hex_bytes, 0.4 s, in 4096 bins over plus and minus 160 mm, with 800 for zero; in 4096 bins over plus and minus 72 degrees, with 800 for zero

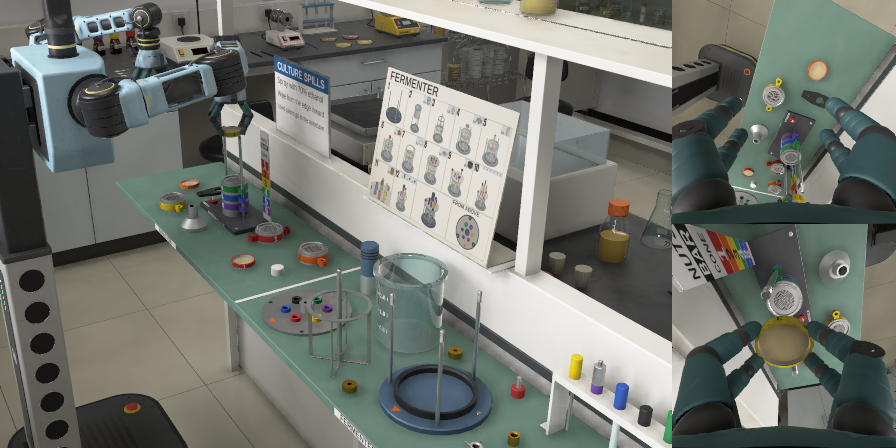R -284 666 2140, -2 100 9, -97 0 -26, 40, tips 19 -28 131, 19 28 131, -19 29 131, -19 -28 131. L -517 615 2291, 0 100 0, 62 0 78, 79, tips 19 47 131, 19 -48 131, -19 -47 131, -19 48 131. Base. Camera 925, 0 41 91, 100 0 0

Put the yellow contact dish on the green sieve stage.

850806B46800800800C5C8008008008008008008008008008008008007FF8047FD8008008004C7800800800800800800800800800800800800800800800
